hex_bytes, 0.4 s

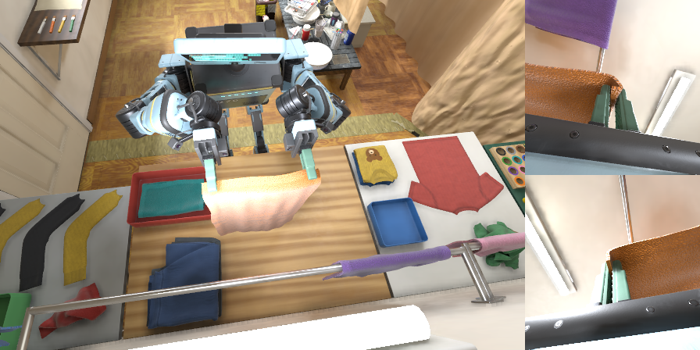R -102 520 219, 17 11 -98, -2 99 11, 3. L 127 535 257, 17 12 -98, 2 -99 -12, 10. Base. Camera 1835, 2 90 43, 100 -2 0

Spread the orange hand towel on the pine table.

806A1B9B27117FC7F7FFF8055D69B48E1800802F2D800800800
